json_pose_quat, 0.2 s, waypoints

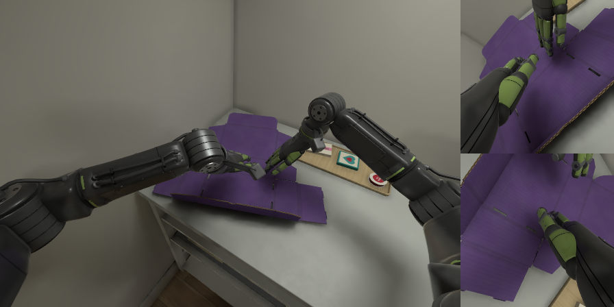R 466 -336 76, -22 -34 -91, 52 75 -40, 27, tips 55 104 74, 27 143 97, 5 149 108, -18 145 97, -40 123 85. L 455 -122 101, -4 4 -100, -76 64 6, 30, tips 57 -104 74, 26 -143 96, 4 -154 102, -17 -144 98, -40 -123 85. Base. Head -15 44. Camera 102 -24 572, 70 -19 -69, -26 -96 0
{"right": {"position": [0.466, -0.336, 0.076], "rotation": [0.057, -0.291, -0.934, 0.198], "gripper": 0.027, "thumb": [0.055, 0.104, 0.074], "index": [0.027, 0.143, 0.097], "middle": [0.005, 0.149, 0.108], "ring": [-0.018, 0.145, 0.097], "little": [-0.040, 0.123, 0.085]}, "left": {"position": [0.455, -0.122, 0.101], "rotation": [0.011, 0.421, -0.907, -0.028], "gripper": 0.030, "thumb": [0.057, -0.104, 0.074], "index": [0.026, -0.143, 0.096], "middle": [0.004, -0.154, 0.102], "ring": [-0.017, -0.144, 0.098], "little": [-0.040, -0.123, 0.085]}, "base": [0.000, 0.000, 0.000], "head": [-0.266, 0.761]}

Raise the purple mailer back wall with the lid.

{"right": {"position": [0.489, -0.376, 0.074], "rotation": [0.057, -0.333, -0.925, 0.174], "gripper": 0.029, "index": [0.027, 0.144, 0.096], "middle": [0.004, 0.153, 0.102], "little": [-0.040, 0.124, 0.085]}, "left": {"position": [0.439, -0.119, 0.062], "rotation": [0.033, 0.407, -0.910, -0.076], "thumb": [0.056, -0.104, 0.075], "index": [0.027, -0.143, 0.097], "middle": [0.004, -0.153, 0.102], "little": [-0.040, -0.123, 0.086]}, "head": [-0.264, 0.761]}
